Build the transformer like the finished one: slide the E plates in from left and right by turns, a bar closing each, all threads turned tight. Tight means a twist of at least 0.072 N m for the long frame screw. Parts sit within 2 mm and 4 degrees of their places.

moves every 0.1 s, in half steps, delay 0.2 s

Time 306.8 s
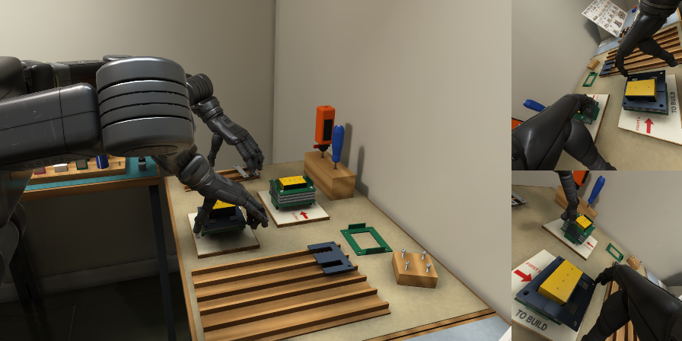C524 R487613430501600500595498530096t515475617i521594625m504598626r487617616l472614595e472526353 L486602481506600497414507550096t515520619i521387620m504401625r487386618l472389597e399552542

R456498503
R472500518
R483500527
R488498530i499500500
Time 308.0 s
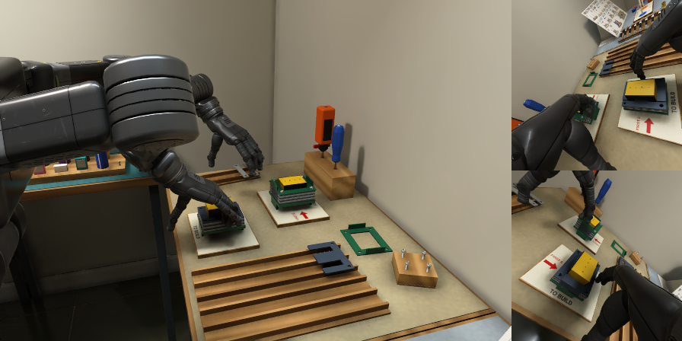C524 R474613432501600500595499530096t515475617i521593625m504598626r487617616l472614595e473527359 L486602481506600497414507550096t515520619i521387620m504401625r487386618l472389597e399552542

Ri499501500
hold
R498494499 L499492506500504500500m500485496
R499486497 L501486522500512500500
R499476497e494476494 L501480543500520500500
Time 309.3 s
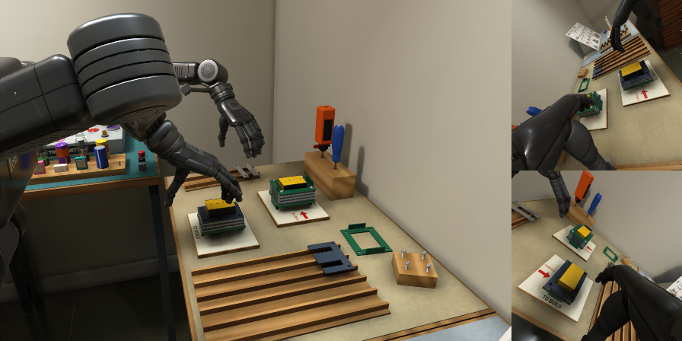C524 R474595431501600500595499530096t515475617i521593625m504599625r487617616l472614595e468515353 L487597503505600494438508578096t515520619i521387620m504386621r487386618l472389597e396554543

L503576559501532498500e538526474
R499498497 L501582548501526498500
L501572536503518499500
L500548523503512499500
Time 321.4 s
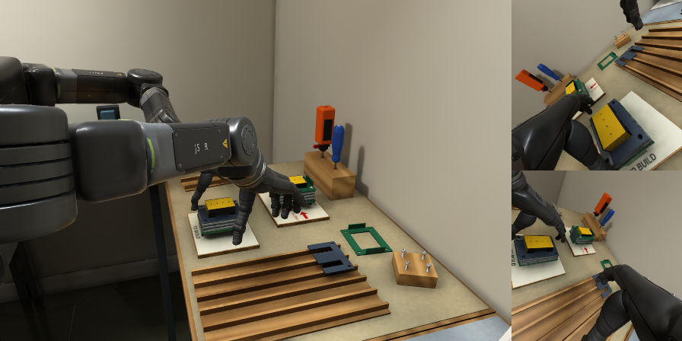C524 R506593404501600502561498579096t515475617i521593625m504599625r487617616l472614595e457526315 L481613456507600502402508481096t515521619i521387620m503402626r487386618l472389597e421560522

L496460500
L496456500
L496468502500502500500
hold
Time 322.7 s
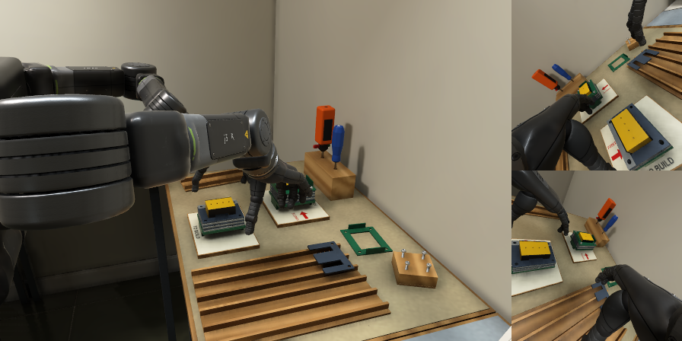C524 R511593414502600502554498584096t515475617i521593625m504599625r487617616l472614595e471526321 L482603463508600503404508473096t515521619i521387620m503401626r487386618l472389597e418555525

B527482561
L494496501 B522485551
B516489536
B507494518
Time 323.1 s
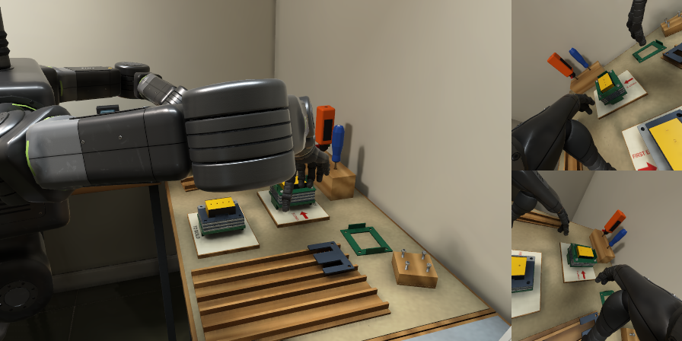C524 R525594437500600502537498593096t515475617i521593625m504599625r487617616l472614595e501526339 L487604480506600504411507455096t515521619i521387620m503401626r487386618l472389597e410555529

hold
hold
hold
hold
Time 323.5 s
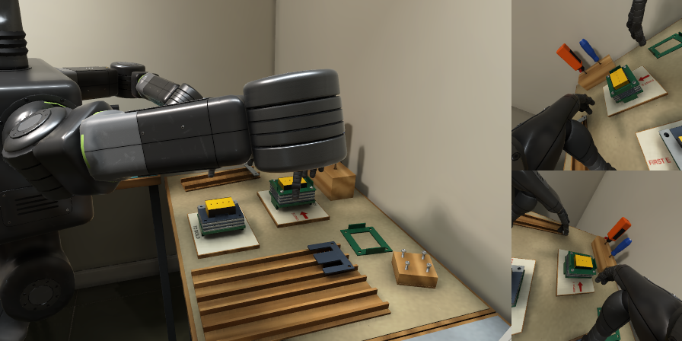C524 R527594446500600502530498595096t515475617i521593625m504599625r487617616l472614595e511526346 L487604486506600505414507449096t515521619i521387620m503401626r487386618l472389597e407555530

hold
hold
hold
hold
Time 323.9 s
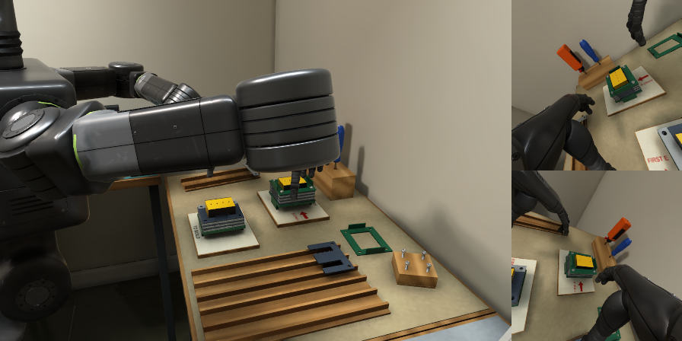C524 R527594446501600502531498595096t515475617i521593625m504599625r487617616l472614595e511527346 L486604486506600505414508449096t515521619i521387620m503401626r487386618l472389597e407555530

R504488490501492498500t500509504i500516497m500511499r500493504l500494504
R510482480501484498500t500503501i500522493m500517495r500499501l500499501
R521476466503474499500t500500499i500519493m500515494r500501499l500501499
R524476458502466501500t500497498
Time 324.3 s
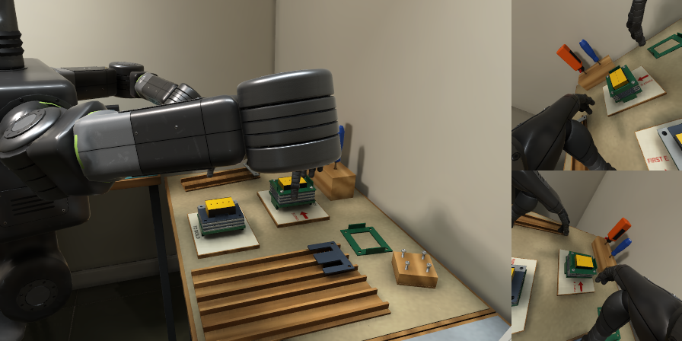C524 R527593445501600502529498596096t515477618i521597625m504601625r487616617l472612596e511527345 L486604486506600505414508449096t515521619i521387620m503401626r487386618l472389597e407555530

R528480456504464500500
R528490456503464499500
R528506456503464499500
R528522456503462499500
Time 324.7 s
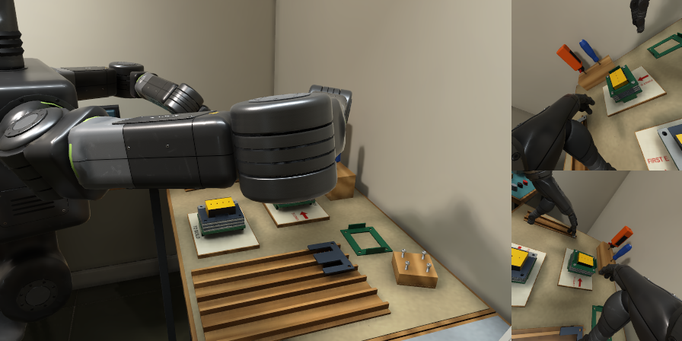C524 R532589438500600504509496600096t515478617i521616618m504616619r487616616l472611597e509531338 L486604486506600505414508449096t515521619i521387620m503401626r487386618l472389597e407555530

R526552459504466500500
R521578466503470499500e505536503
R515596472503476499500e506534509
R512600477501480498500e508534514
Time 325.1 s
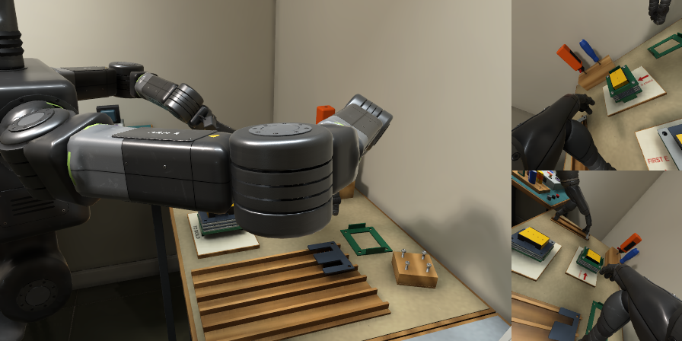C524 R538593429499600507485493599096t515478617i521616618m504616619r487616616l472611597e509538335 L486604486506600505414508449096t515521619i521387620m503401626r487386618l472389597e407555530

R509588482501484498500 L497498501
R506568487501488498500
R504536493
R499512497
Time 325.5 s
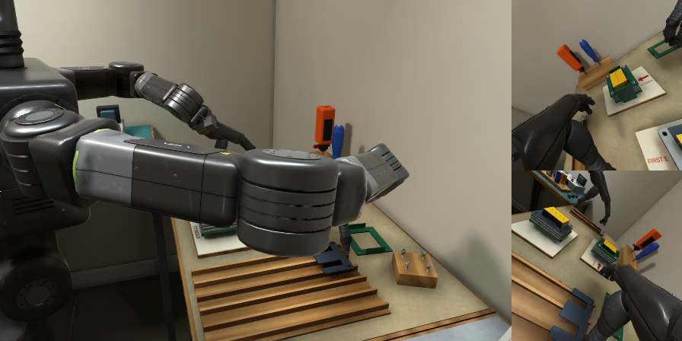C524 R541613425498600508471492595096t515478617i521616618m504616619r487616616l472611597e510545338 L486604486506600505414508449096t515521619i521387620m503401626r487386618l472389597e407555530

R497498501
hold
hold
Ri500490505m500489505
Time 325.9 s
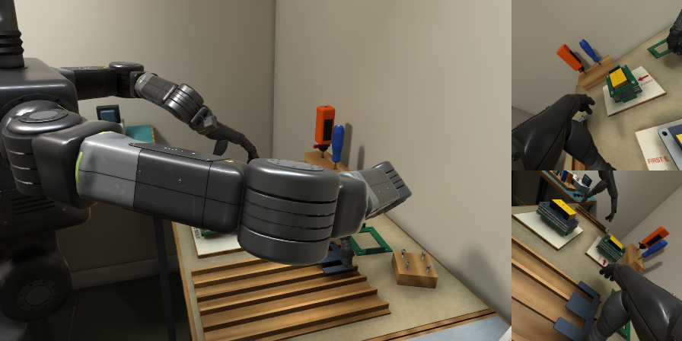C524 R542618424498600508468492594096t515478617i521616618m504616619r487616616l472611597e511547339 L486604486506600505414508449096t515521619i521387620m503401626r487386618l472389597e407555530

Ri500484505m500487504
Ri500484505m500487504
Ri500485503m500487502
Rm500489502
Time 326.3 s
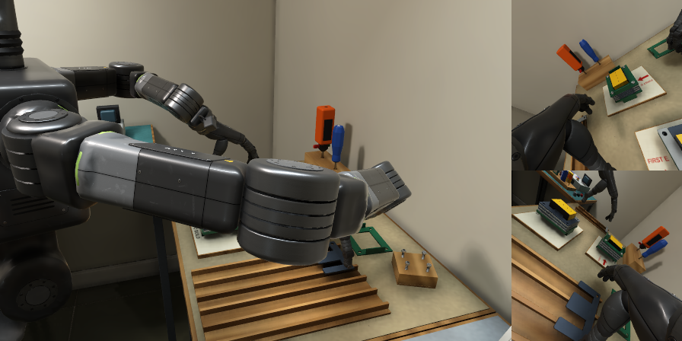C524 R542618424498600508468492595096t515478617i521604623m504605623r487616616l472611597e511547339 L486604486506600505414508449096t515521619i521387620m503401626r487386618l472389597e407555530

hold
hold
hold
hold
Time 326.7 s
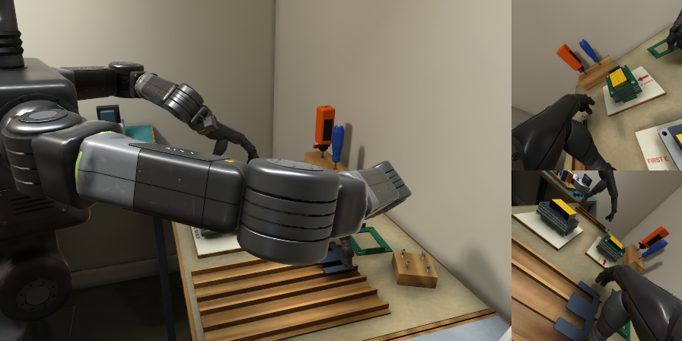C524 R542618424498600508468492595096t515478617i521593625m504593625r487616616l472612597e511547339 L486604486506600505414508449096t515521619i521387620m503401626r487386618l472389597e407555530

R499516497500502500500
R500534496
R498534499500502500500
R495516504
hold
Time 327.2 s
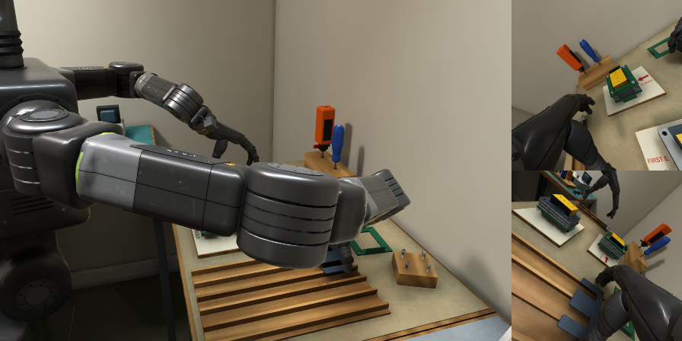C524 R542622423498600508469492595096t515478617i521592625m504593625r487616616l472612597e511549339 L486604486506600505414508449096t515521619i521387620m503401626r487386618l472389597e407555530

R496498502
hold
hold
Ri500486500m500489500
hold
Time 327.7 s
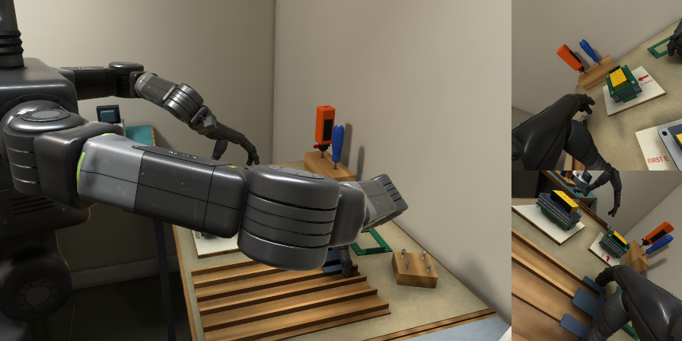C524 R542623424498600508470492595096t515477617i521592625m504593625r487616616l472612597e511550340 L486604486506600505414508449096t515521619i521387620m503401626r487386618l472389597e407555530

Ri500488500m500489500
Ri500488499m500490500
Ri500487499m501489499
Rm501491499
